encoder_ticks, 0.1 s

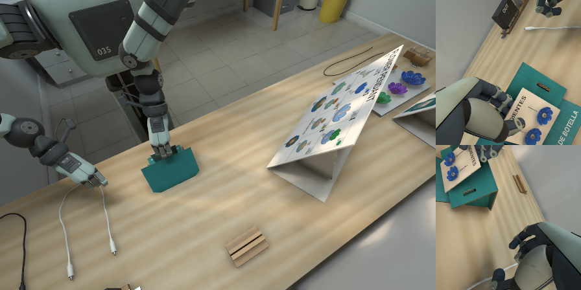R joints 132 18 -17 141 -36 29 -69, 368 -206 81, 0 0 -100, 85 53 0, 22, tips 13 16 91, 14 64 91, 6 36 62, -8 34 56. L joints 120 -3 54 130 52 28 19, 363 -10 92, -9 -1 -100, -95 29 9, 13, tips 13 -27 104, 17 -54 105, 4 -51 105, -10 -51 102. Torso joints 741. Base. Camera 764 -5 608, -52 24 -82, 47 88 -5
3552,2252,1860,3648,1642,2378,1265,22,13,16,91,14,64,91,6,36,62,-8,34,56,3414,2017,2667,3521,2637,2370,2269,13,13,-27,104,17,-54,105,4,-51,105,-10,-51,102,741,0,0,2048

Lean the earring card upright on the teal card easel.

3552,2252,1860,3648,1642,2378,1265,22,13,15,90,14,64,91,6,36,62,-8,34,55,3417,2020,2668,3521,2635,2367,2265,13,13,-27,105,18,-52,106,3,-51,105,-10,-52,102,741,0,0,2048
